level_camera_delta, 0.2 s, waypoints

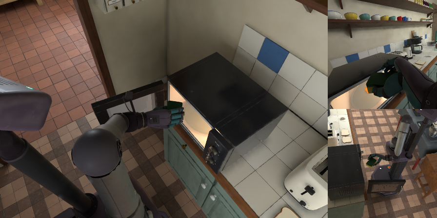R 24 746 542, 52 54 66, 85 -36 -38, 59, tips 20 11 125, 21 87 126, 4 83 125, -13 84 122, -28 90 109. Camera 1042, -1 81 59, 100 2 0

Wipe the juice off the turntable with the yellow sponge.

R500528500500500500496t499503500i500500500m500499500r500498500l500502499
